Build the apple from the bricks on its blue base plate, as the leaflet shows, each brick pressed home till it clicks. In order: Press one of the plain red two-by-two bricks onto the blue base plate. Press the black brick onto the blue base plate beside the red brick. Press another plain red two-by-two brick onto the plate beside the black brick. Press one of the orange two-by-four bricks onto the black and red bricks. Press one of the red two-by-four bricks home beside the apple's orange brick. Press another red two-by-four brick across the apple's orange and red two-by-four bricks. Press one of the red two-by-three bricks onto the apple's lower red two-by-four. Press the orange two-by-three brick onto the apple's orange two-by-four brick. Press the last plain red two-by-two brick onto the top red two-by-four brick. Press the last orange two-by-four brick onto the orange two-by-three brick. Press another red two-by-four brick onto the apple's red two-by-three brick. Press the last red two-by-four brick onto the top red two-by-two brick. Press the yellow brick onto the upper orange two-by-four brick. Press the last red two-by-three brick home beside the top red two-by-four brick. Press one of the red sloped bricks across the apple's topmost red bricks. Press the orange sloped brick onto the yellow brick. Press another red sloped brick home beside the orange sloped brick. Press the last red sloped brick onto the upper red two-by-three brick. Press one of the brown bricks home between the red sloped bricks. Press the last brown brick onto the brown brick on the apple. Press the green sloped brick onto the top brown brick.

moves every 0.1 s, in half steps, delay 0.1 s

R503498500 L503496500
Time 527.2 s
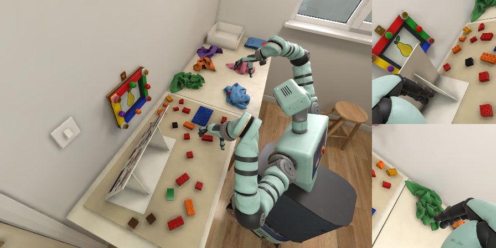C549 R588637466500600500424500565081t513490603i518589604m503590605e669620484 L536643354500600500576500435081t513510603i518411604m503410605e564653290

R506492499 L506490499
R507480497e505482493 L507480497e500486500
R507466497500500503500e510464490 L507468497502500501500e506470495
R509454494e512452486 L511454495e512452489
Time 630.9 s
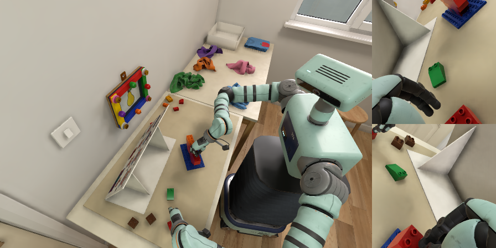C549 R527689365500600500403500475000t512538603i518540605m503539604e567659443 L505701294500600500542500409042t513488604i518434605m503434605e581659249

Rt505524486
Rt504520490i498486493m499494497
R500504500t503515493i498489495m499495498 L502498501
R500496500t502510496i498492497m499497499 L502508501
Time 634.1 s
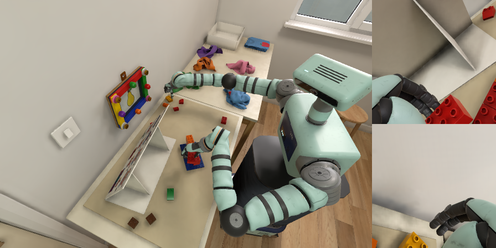C549 R485701487500600500443500582057t513505604i518574605m504575605e575652466 L520684362500600500600500499026t513480604i518441605m503440605e551653286

L519500570500464500500
L517500556502472501500e488482580
L511500540502480501500e494492557
L506498519
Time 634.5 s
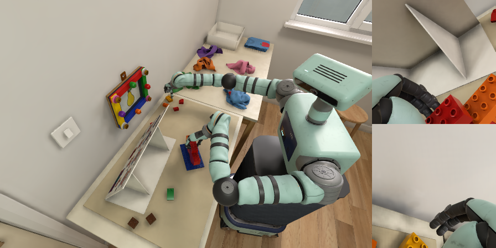C549 R485701487500600500443500582057t513505604i518574605m504575605e574652465 L523685377500600499598501522026t513480604i518441605m503440605e546647306

L503496502503496500500
L504496498
L504498498500500500500
hold
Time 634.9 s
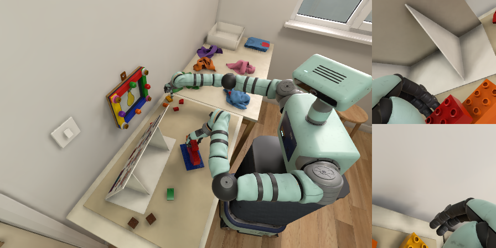C549 R485701487500600500443500582057t513505604i518574605m504575605e574652466 L523685378500600500597500525026t513480604i518441605m503440605e545646309

hold
hold
R506494495 L502496497
L503496495
hold
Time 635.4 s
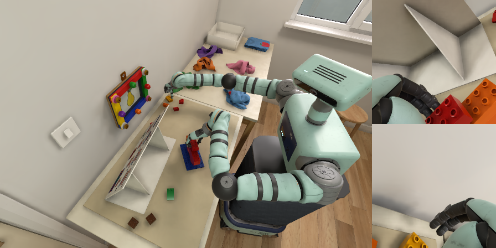C549 R485701487500600500443500582057t513505604i518574605m504575605e575653466 L523685378500600500597500525026t513480604i518441605m503440605e545646309

hold
R503496495
hold
L500500497500498500500
